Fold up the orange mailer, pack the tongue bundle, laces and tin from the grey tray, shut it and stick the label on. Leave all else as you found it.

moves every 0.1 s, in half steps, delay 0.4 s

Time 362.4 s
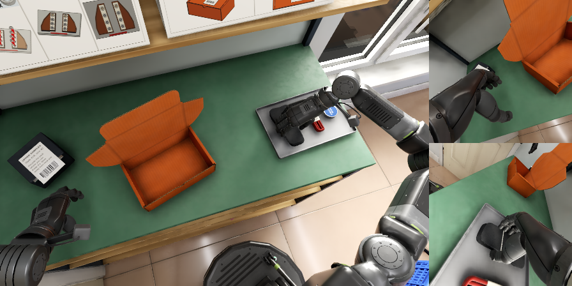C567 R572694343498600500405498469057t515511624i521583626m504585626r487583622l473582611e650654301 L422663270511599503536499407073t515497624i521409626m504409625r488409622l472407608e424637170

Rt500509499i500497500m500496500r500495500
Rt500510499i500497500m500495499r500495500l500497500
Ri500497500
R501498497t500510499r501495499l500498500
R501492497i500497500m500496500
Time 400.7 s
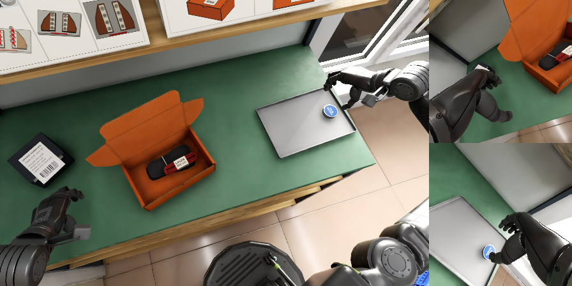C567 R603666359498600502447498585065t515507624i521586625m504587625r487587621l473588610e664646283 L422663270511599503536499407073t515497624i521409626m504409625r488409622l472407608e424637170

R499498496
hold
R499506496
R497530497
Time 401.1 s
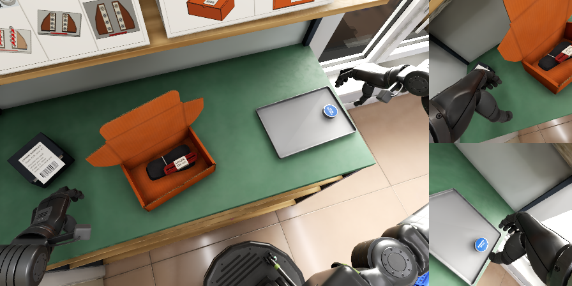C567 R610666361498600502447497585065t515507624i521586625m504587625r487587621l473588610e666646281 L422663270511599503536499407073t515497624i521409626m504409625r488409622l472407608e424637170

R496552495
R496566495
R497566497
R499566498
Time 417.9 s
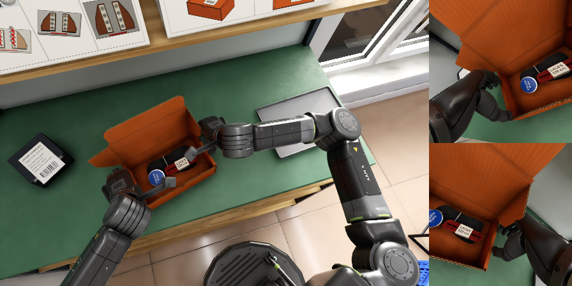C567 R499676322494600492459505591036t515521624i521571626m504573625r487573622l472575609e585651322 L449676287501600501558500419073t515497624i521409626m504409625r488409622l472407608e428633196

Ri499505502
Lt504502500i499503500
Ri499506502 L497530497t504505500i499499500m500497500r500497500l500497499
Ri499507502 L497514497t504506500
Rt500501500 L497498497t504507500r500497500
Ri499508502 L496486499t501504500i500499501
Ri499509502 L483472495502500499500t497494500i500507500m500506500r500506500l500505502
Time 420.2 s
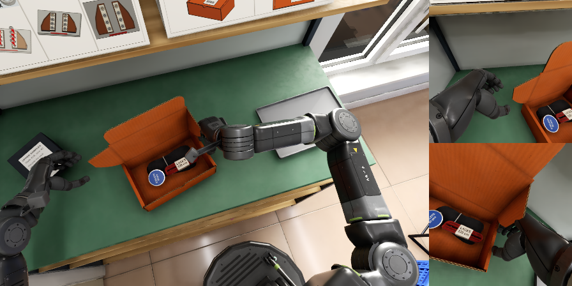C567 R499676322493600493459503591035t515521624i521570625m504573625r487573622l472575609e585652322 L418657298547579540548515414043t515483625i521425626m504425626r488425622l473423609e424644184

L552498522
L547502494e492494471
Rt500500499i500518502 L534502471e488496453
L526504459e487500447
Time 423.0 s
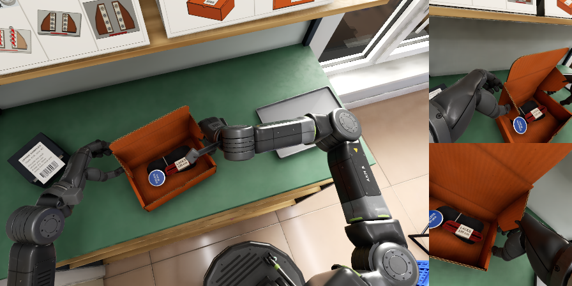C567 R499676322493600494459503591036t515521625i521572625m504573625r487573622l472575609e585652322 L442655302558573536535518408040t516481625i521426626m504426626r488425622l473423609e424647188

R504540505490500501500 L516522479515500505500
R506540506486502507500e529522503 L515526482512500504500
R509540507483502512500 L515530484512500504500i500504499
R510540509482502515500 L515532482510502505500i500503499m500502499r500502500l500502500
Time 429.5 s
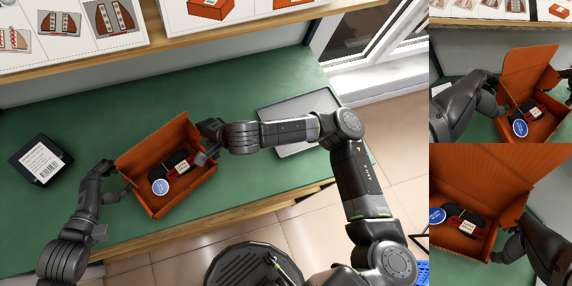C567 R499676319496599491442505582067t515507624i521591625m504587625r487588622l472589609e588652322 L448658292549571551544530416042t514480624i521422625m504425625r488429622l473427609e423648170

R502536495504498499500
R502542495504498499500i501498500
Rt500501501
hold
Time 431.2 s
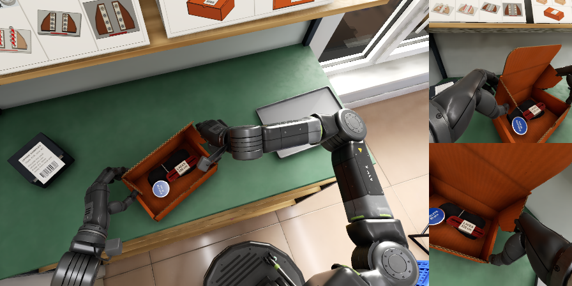C567 R499677319493600494441501581073t514502624i521591625m504591625r487591622l473592608e590653323 L450660288545569557545537419042t514479624i521421625m504424625r488429622l473427609e423650165

R502542493511500496500
R502542493514500493500 L503502501
Rt502503501i499497500 L504504494497498499500
L509506488500494500500
R505542496510500499500 L512510487503496501500
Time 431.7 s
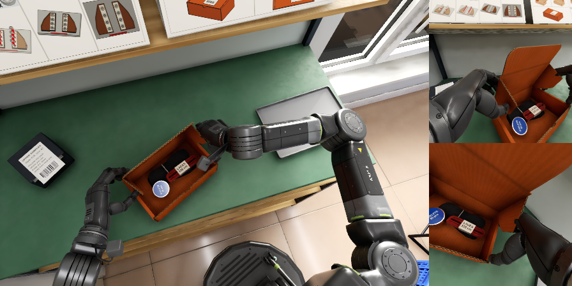C567 R499677319494600493441502581073t515502624i522590626m504591625r487591622l473592608e590653322 L450660288545569557545538419042t514479624i521421625m504424625r488429622l473427609e424650165

L515514488505498502500
Ri500501500 L509512495503500503500
Rt503503501i500503500 L504508501
hold
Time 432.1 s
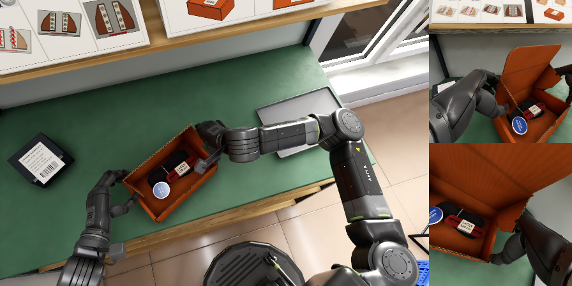C567 R499676319497600496441501581072t514503625i521589626m504591625r487591622l473592608e588653322 L451661286543569559547538421042t514479624i521421625m504423625r488429622l473427609e424650163

Rt504503501
Rt503502501
Rt501501500 L506508498500498500500
L507510491500494500500
R506540498507500508500t501501500 L510514488501494502500
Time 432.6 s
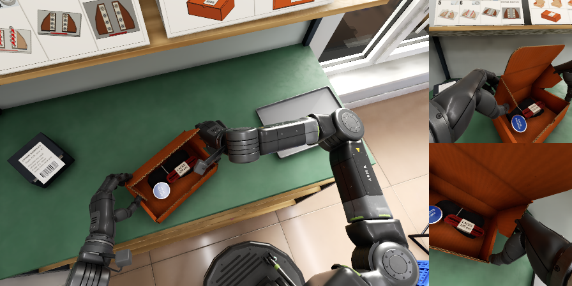C567 R499676318498600496441502581073t514502625i521590626m504591625r487591622l473592608e587652322 L452662284542568561546541422042t514479624i521421625m504423625r488429622l473427609e424652161

R508536499506500517500i500499500 L510516488503496503500
R511532500505502526500m500499500r500494500l500495501e551530501 L512520492
R511530500503502531500i501500500m501500500r501500500l500501500 L514522493
R510530503497502533500t503505501m501500500r500501500 L511522496
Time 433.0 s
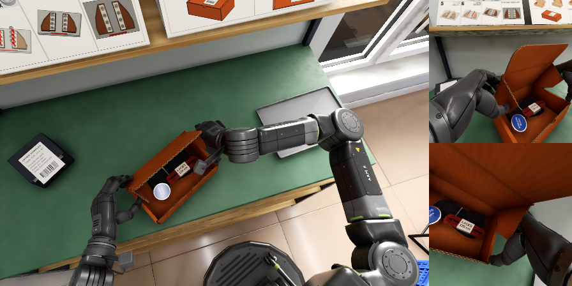C567 R499677318498600496441502581076t513499624i520591626m504591625r487591622l473592608e587652322 L453663283540567562548542423043t515480624i521421625m504422625r488429622l473427609e424652160

R507532502497500527500t503506501i500501500m500501500 L508516499497502499500
R504532499501500515500t503506501m499500500
hold
Rt501505501
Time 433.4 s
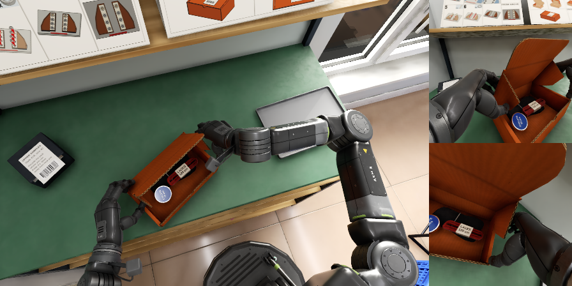C567 R500676318481598493442495581076t513499624i521590626m504591625r488589622l473589609e595655323 L454665281538567564549545425045t515479624i522418625m504420625r488429622l473427609e425655157

R501500502500500500500t501505501 L501500502500500500500
hold
Rt501503501
Rt500499500
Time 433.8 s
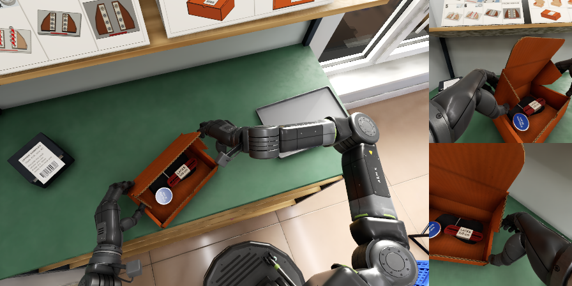C567 R501676319474596489442494581074t515502624i521591626m504591625r487591622l473592608e601658322 L454666280538567564549544425045t515479624i521418625m504420625r487430621l473427609e425655157

hold
hold
R502518499t499498500 L508504504
R501530497 L512506504
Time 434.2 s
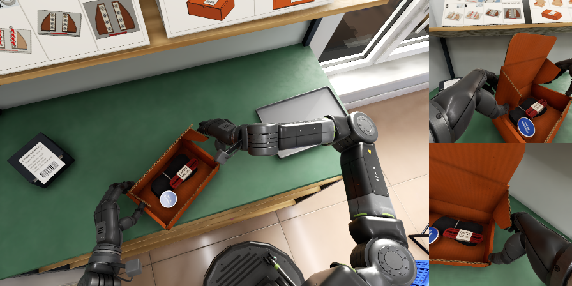C567 R500676319475596488442495581071t516505625i521591626m504591625r487591622l473592608e600657322 L454666281538567564549545425043t515480624i521420625m504424625r488429622l473427609e425655156

R503534497t499498500i501499500 L512506504
R501534497
Rt498497500
Rt497497500
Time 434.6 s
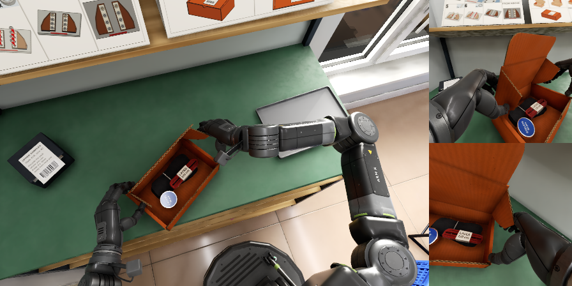C567 R500675319473596488442494581072t516504625i521591626m504591625r487591622l473592608e601658322 L454666281538567564549545425042t515480624i521420625m504425625r488429622l473427609e425655156

Rt496497500
Rt496496500 L493502505497500499500i500503500r500499500l500499500
R501530496 L476496504494498496500t500501500m500500501r500497500l500497500
Rt495496500 L457496498492496494500t500502500m500499500r500495500l500495500
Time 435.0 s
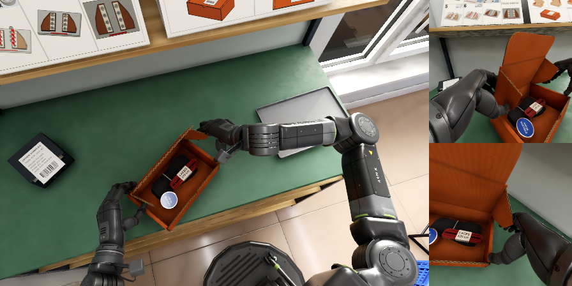C567 R501676319474596487442495581071t517504624i521590626m504591625r487591622l473592608e601658322 L455666281538567564549545425042t515480624i521420625m504425625r488429622l473427609e425656157

R501528496 L449500488489496493500t500502500i500503500r500495500l500495500
Rt494495500 L449514476489494493500t500502500
R501526496 L456530467488494491500
Rt494495500 L471548466488496491500
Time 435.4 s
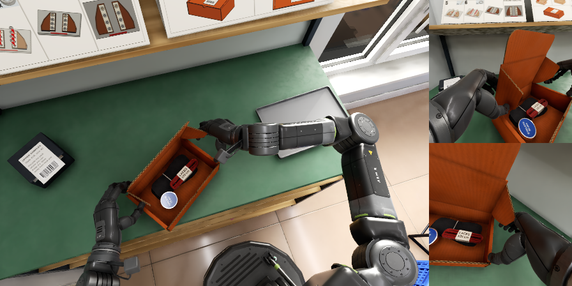C567 R501676319474596486442496581071t517504624i521590626m504591625r487591622l473592608e601658322 L452666281539567563550542424042t515481624i521422625m504425625r488428622l473425609e425655157

Rt494495499i499500500 L489562470487498492500
R502526495t493495499 L508564480489500493500
R502524495 L523560492491500493500
Rt493494499 L526544501492500494500
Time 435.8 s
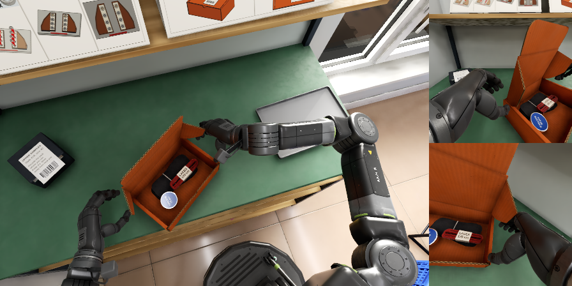C567 R500676319474596487442496581071t517504625i521590626m504591625r487591622l473592608e600658322 L442670275540570559555533423043t515483624i521424625m504424625r488424622l473421609e426652152

L524526508492500496500
L516510509
hold
Rt493494499
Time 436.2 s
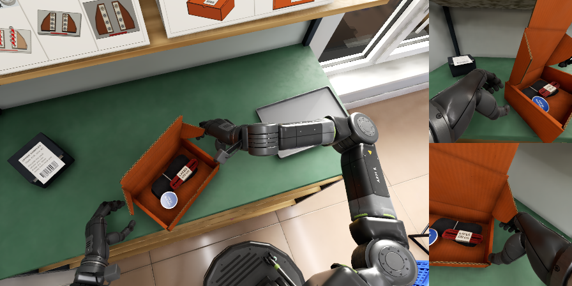C567 R500676319474596487442495581071t516504625i521590626m504591625r487591622l473592608e600658322 L444683272544572554557524422044t514483624i521424625m504424625r488423622l473421609e427654148

hold
hold
Rt493493499
hold
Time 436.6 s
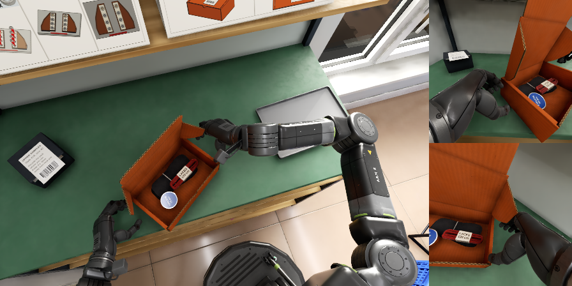C567 R500676319474596487442495581072t515504624i520590626m504591625r487591622l473592608e600658322 L447685273544573552557522421044t514483624i521424625m504424625r488423622l473421609e427656151

L501500504
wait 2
Li500499500
hold
Rt493493499
L500500506
R503524497508502497500t493492499 L497498516500504500500e495494517
R503524497511502494500 L491498529500506500500e492490531
R502524495512504492500t492492498 L486498539500508500500i500498500e490496538
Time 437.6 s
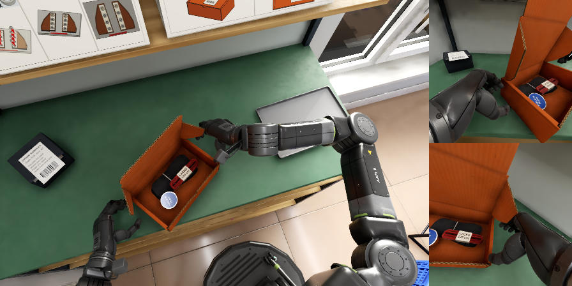C567 R500676319474596487442495582072t515503625i520590626m504591625r487591622l473592608e600658322 L447686273544573552557522421043t515483624i521425625m504424625r488423622l473421609e426656151

R504524494513504489500 L483498547500510500500i500498501
R504524494514504486500t493493498 L480498552500510500500i500497501
R503522497516506486500 L482498555500510500500i501497501
R501522497517506488500t496495499 L484498557500510500500
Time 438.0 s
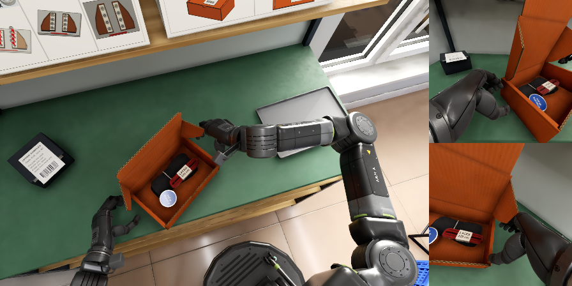C567 R500675319476597490443494582073t515503625i520590626m504591625r487591622l473592608e599657322 L445686277546573551555522419043t515483624i521425625m504424625r488423622l473421609e426655154

R503520497516504490500 L487498552500510500500
R503518497514504491500t499499500 L492498543501508502500
R504518499513504493500t500500501 L494498532501506502500
R504518499509502495500t501502501 L498498524500504500500
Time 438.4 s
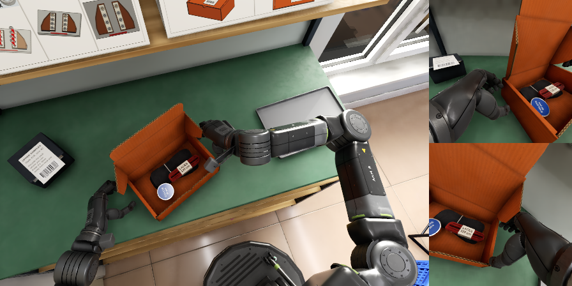C567 R501676319485599497446494584078t510497623i520590626m504591625r487591622l473592608e594655323 L441686287550573547549521415044t515483624i521424626m504424625r488423622l473421609e424655164

R504518499508500497500t502503501 L499498515500504500500
Rt503504501i501501500
Rt504506501 Li500500499
R504518499t505507501
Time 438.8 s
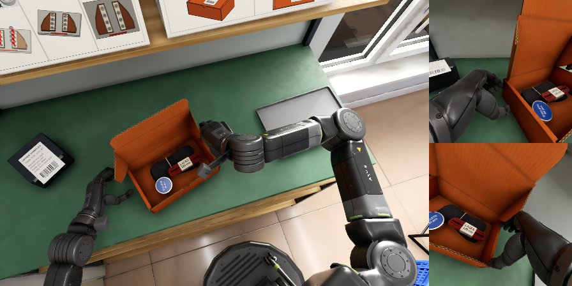C567 R501676319491600504448492585080t510496623i520590626m504591625r487591622l473592608e589653323 L439685295552573544544521413044t515483624i521423626m504424625r488423622l473421609e423657174

Rt505508501
Rt506509501
R503520501504504501500t505510501 Li501501500
R503522503502508499500t506511501
R500528506497508499500t506512501
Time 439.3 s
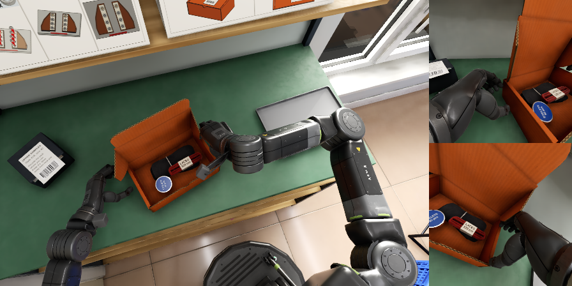C567 R501676319493600504448493585079t511497623i521591626m504591625r487591622l473592608e589653323 L439685297553573544543521412044t515483624i521423625m504424625r488423622l473421609e423658176

R498532507494504496500 L501500502
R498534507494502496500t507513501 L492498503i500501501
R498536505496502495500t507513501 L482492504
Rt507514501i500499500 L472470512498498501500e499484509
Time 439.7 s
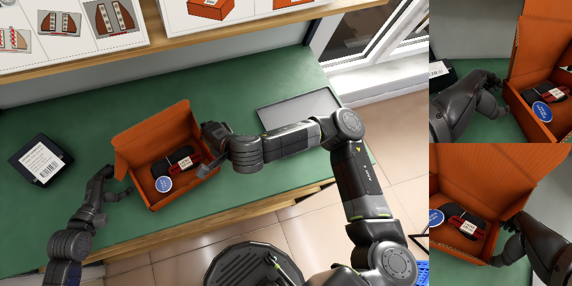C567 R501676319494600503450494587077t513498624i521591626m504591625r487591622l473592608e588653323 L439685297553573544543522412044t515483624i521423625m504424625r488423622l473421609e423658176

R498538507t508515501 L466446518497494499500e498470518
Rt508516501 L473424520497494499500
Rt509517501 L482418515497494499500
L494416513497494499500
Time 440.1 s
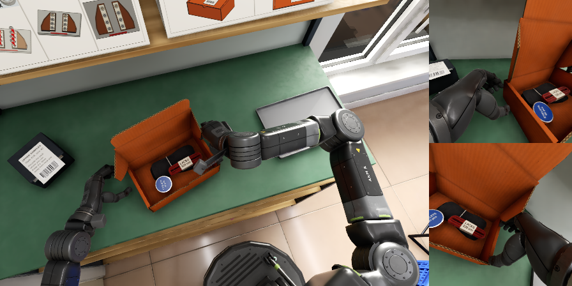C567 R501677319495600499452498587077t513499624i521591625m504591625r487591622l473592608e587653322 L438684296553573544543522412044t515483624i522424626m504424625r488423622l473421609e423658176

Rt509518501 L501416510497494499500
R498536505496502495500t510519501i500498501 L508416510497494499500e502454512
Rt510520501 L512422510497494499500e503454509
Rt510521501 L507452508
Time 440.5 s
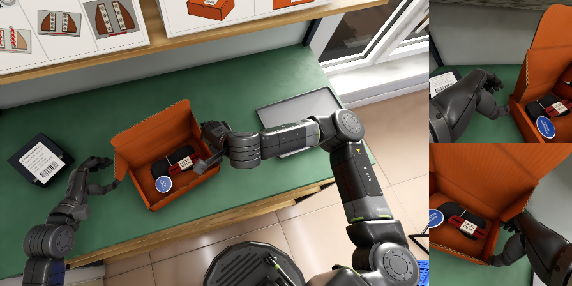C567 R501677319495600499451499587077t513499624i521591625m504591625r487591622l473592608e587653322 L433670299552573545546520414044t515483624i521424626m504424625r488423622l473421609e423652179

L502484506
Rt510522500i499498501
Rt511523500
hold
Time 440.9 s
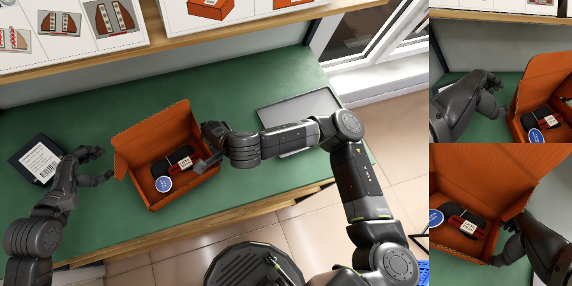C567 R501677319495600499451499587077t513499624i521591625m504591625r487591622l473592608e587653322 L435653300550573546550519416044t515483624i521424626m504424625r488423622l473421609e424643182

Rt511524500
Ri499497501 L496504506
Rt512525500 L494506508
L493506511
Rt512526500
Ri500496501
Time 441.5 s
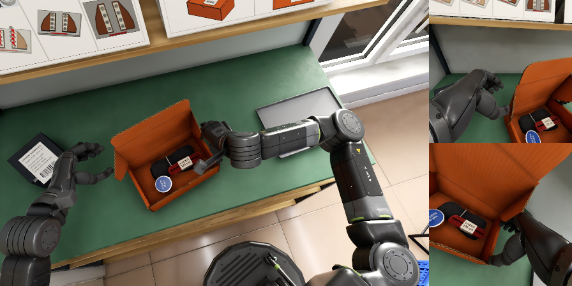C567 R501677319495600499451498587076t514500624i521592625m504591625r487591622l473592608e587653322 L435650300550573546551518416044t515483624i521424626m504424625r488423622l473421609e424642182

Rt512527499
hold
Ri499493501
Ri498491501
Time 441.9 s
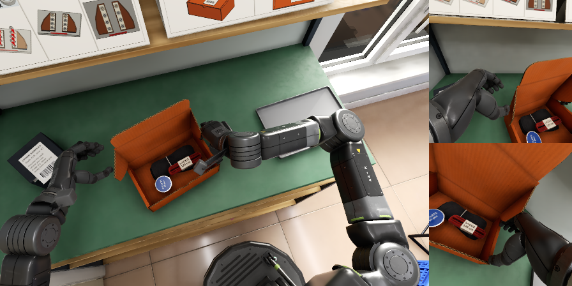C567 R501677319495600499451498587076t514500624i521592625m504591625r487591622l473592608e587653322 L435651301550573546551518416044t515483624i521424626m504424625r488423622l473421609e424642183

Rt508523499i498490501 L500502506t501498500i500502499m500502500r500502500l500502500
R500540506i498489501 L504506511497506499500t501499500m499500500
Rt507522499i498488501 L511508517497512499500m499500500
R500542506i498487501 L521508516499516498500m500499500
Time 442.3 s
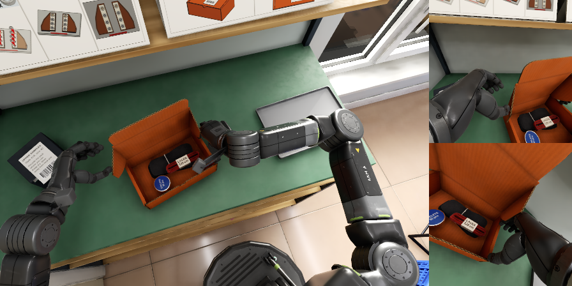C567 R501677319495600498451500587074t517504625i522596625m504591625r487591622l473592608e587653322 L434651301550573546551518416044t514483624i521424626m504424625r488423622l473421609e424642183

Rt506522499 L528506513499516498500
Rt506522499i498486500 L531504515499518498500
Ri498485500 L529502517500518500500
Rt505522499 L524500513505512502500
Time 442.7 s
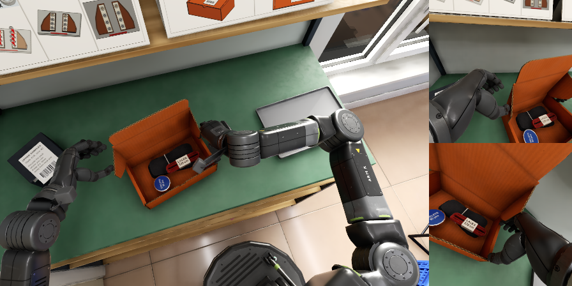C567 R501677319495600498451500587074t517504625i522596625m504591625r487591622l473592608e587653322 L436651302553573543546518413041t515482624i521426625m503424625r488425622l473423609e424643185

Ri498484501 L520500501510506505500
R503542503t505522500 L517506488515502505500
Ri498483501 L517514477517502507500i500501500r500505500l500505500
Rt505522500i498482501 L520520474517500505500
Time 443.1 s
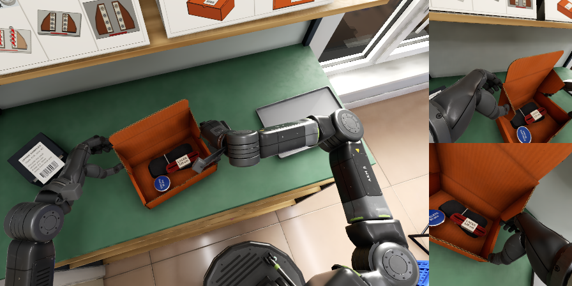C567 R501677319495600497451500587075t517503624i522595625m504591625r487591622l473592608e587653322 L443652304558573536535518408041t514481624i521426625m504424625r488425622l473423609e425645189

Rt504522500 L518522474514500503500
Ri498481501 L519526476512500504500e497510456
Ri498480501 L516526479510500505500
Ri498479501 L510520488505500502500
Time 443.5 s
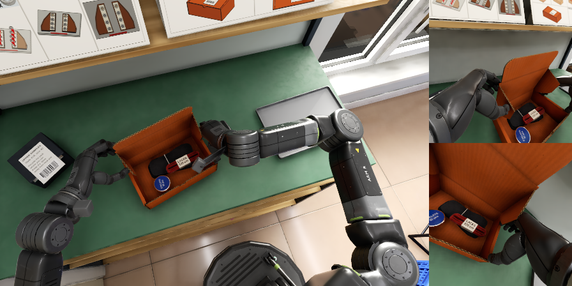C567 R501677319495600497451500587075t516503625i521595625m504591625r487591622l473592608e587653322 L446653300555571543532530410042t514481624i522425625m504424625r488428622l473426609e424648184

Rt504522499i498479500
hold
Rt503521499
Ri500486500
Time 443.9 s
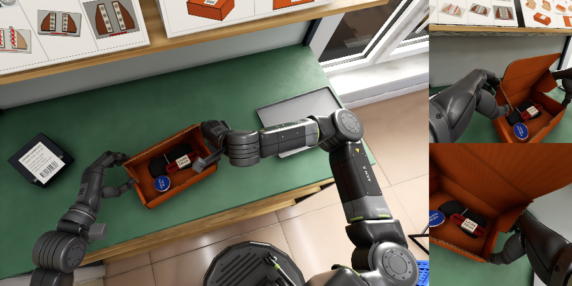C567 R501677319495600498452499587073t516503625i521592625m504591625r487591622l473592608e587653322 L449657295553568550532539414043t514482624i522423625m504423625r488430622l473428609e423650175

hold
L500506506
R501544504496500495500t502521499i500491500 L500508506498500501500
R502544506492500501500i501492500e517516500 L501510504501500502500
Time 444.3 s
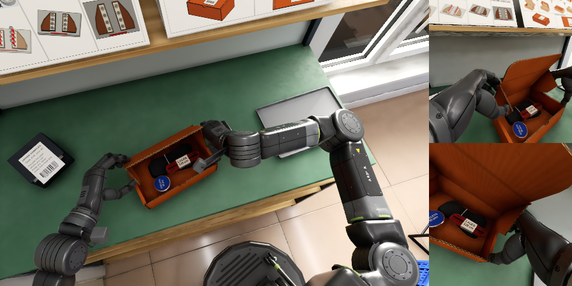C567 R501676319494600498452499588069t516503625i519585625m504591625r487591622l473592608e588653322 L450657294553568550532539414044t514482624i522423625m504423625r488430622l473428609e423651174

R505544507486500509500i501493500 L503514501503502501500
R505546507484500514500i501494501 L506518498
R504546505486500514500t501521499i501495501 L507520495502500499500
R504544505486500509500i501496501 L506524494503500501500
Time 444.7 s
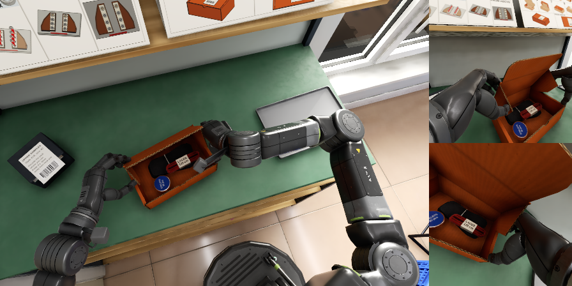C567 R501676319493600498452499588069t516503625i520584625m504591625r487591622l473592608e588653322 L450657294553568551531540414044t514482624i522423625m504423625r488430622l473428609e423651174

R501544504489500506500i500498501 L506528492503500501500
R499544504492500503500t499520499i500500501 L506530494498500501500
R497544503t498520499 L506530494493500498500
Ri500501501 L504530494488500496500
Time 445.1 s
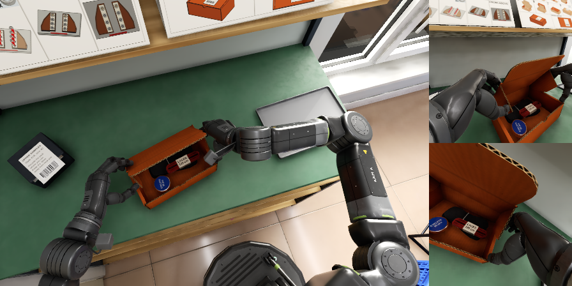C567 R502677320480597490452500588069t517504624i521584625m504591625r487591622l473592608e595656322 L451660293552567553531543415044t514482624i522424625m504423625r488430622l473428609e423652172

Rt497519500i500502501 L501528497487500494500
Ri499503501
Rt496518500 L498512505493500498500
Ri499506500
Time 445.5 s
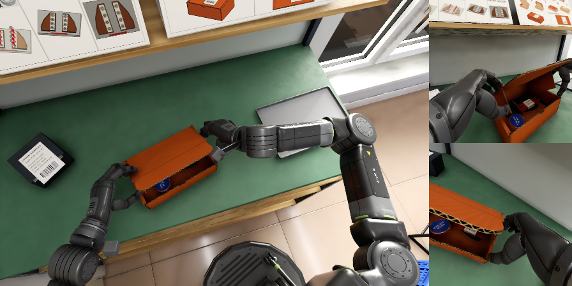C567 R502677320475596486452500588068t518504624i521584626m504591625r487591622l473592608e598658322 L453664290552567552530542415044t514483624i522425625m504422625r488430622l473428609e423654168

Rt495517499i500507499
Ri500508499
Rt495516499i500509499 L498514505488500496500
R498544505 L499522503476500492500
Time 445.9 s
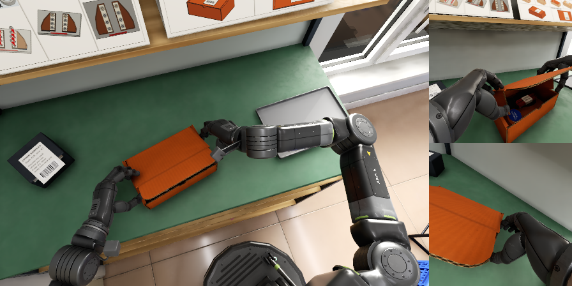C567 R502677320475596487452500588068t517505625i521584627m504591625r487591622l473592608e598658322 L453666289553569549531538413044t514483624i522426625m505421625r488430622l473428609e423654168

R499544504t494514500i500510500 L499528503468500488500
R499544504 L499528503466498487500t500498500
Ri500509499 L498526505464498488500
Rt493510500i500508499 L496522506464500488500
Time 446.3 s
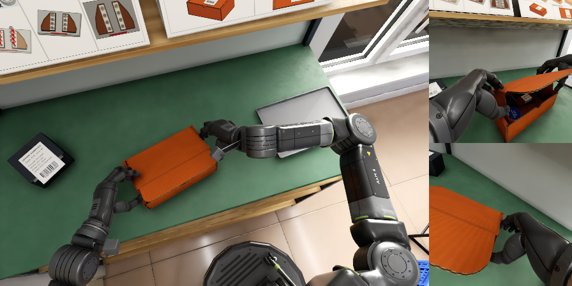C567 R502677319475596486452500588068t517506625i520586626m504591625r487591622l473592608e598658322 L454667288555570546531534411045t515484624i522427625m505421625r488430622l473428609e423653168

Rt493508500i500507499 L498520505473500490500
Rt492507499i500504499 L499516504483500495500
Rt492506499
Rt491504500 Lr500495500l500495500
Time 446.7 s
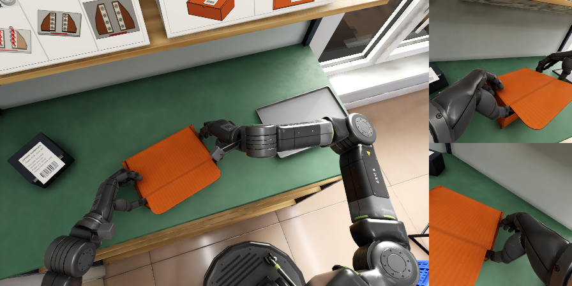C567 R502677319476596485452501588067t517509625i521592626m504591625r487591622l473592608e598658322 L454671287560574531534511407045t513485624i521427625m505421625r488430622l473428609e423651173

Rt491505500i499500500
Rt491504500 Lr500501500l500501500
Rt490502500i499499501 L495502504501498502500e500492494
Rt490501500i500498501 L489494500507492508500t502499500i500499500r500501500l500501500
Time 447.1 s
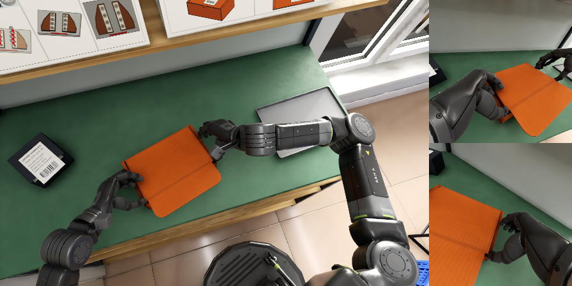C567 R502677319476596484452502588069t517509624i521595625m504591625r487591622l473592608e598658322 L454672287562574524533503406044t511484624i521427625m505422625r488430622l473428609e423650176

R500542500t490500500i500497501 L482484496512488515500t502500500i500497500m499500500r500495500l500495500
R501538497506500498500t489499499 L478480499507486519500i500496500m500499500r500492500l500492500
R501534497508500499500t489499499i499497500 L478482504499484520500t500501500
R501530497508500499500t489498499 L479482506495482521500
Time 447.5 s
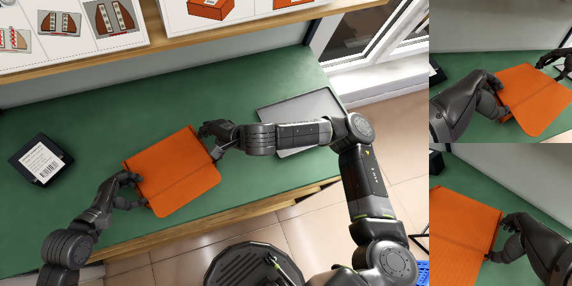C567 R502677320476596484452502588069t517508624i521595625m504591625r487591622l473592608e598658322 L454672287561575525534504406044t514484624i521427625m504423625r488430622l473427609e423650175

R501526496511498500500i500497500 L482472504493484522500t500495500i499504500m500504500r500504500l500505500
R500524494514494503500t490498500i500497500 L489440504488490521500m500505500l500505500
R501522496514488503500t491497500i500499500 L495412504484496521500e507442538
R501526497507488502500t492497500 L499398504481500519500t500499500i500499500m500499500e511434543
